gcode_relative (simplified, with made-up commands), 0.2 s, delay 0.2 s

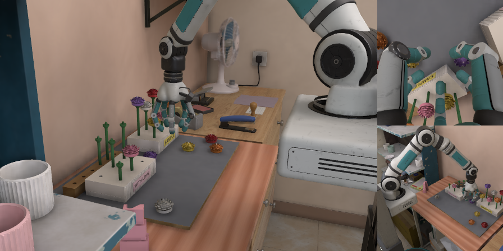R 553 -243 128, 0 1 -100, 100 0 0, 60, tips 0 -38 146, 36 -12 146, 23 31 146, -22 31 147, -36 -12 146. Base. Camera 102 824 521, 33 -89 -32, -94 -35 1

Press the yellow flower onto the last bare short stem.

G91 G1 X-6.0 Y-34.6 Z-22.3 A0.0 B-0.2 C-1.5 S59.8
